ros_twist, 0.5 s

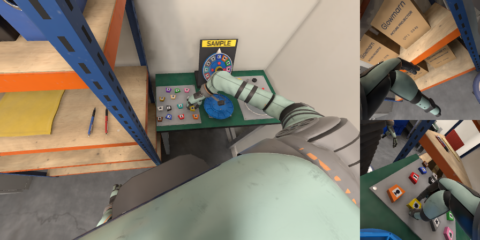R 392 -262 324, 1 0 -100, 29 96 0, 12, tips 13 23 105, 13 57 105, 6 36 63. L 177 243 81, 0 0 -100, -100 0 0, 81, tips 13 10 103, 18 -89 104, 3 -90 105. Base. Camera 101 -30 903, 39 -22 -89, -42 -91 4

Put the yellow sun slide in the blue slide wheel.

right_twist: {linear: {x: 0.000, y: 0.000, z: 0.000}, angular: {x: 0.00, y: 0.00, z: 0.00}}
right_gripper: {position: 0.000}
right_thumb: {thumb_x: 0.001, thumb_y: 0.019, thumb_z: -0.006}
right_index: {index_x: 0.002, index_y: -0.016, index_z: -0.006}
right_middle: {middle_x: 0.000, middle_y: 0.000, middle_z: -0.006}
left_twist: {linear: {x: 0.000, y: 0.000, z: 0.000}, angular: {x: 0.00, y: 0.00, z: 0.00}}
left_gripper: {position: 0.081}
left_thumb: {thumb_x: 0.000, thumb_y: 0.000, thumb_z: 0.000}
left_index: {index_x: 0.000, index_y: 0.000, index_z: 0.000}
left_middle: {middle_x: 0.000, middle_y: 0.000, middle_z: 0.000}
cmd_vel: {linear: {x: 0.000, y: 0.000}, angular: {z: 0.000}}
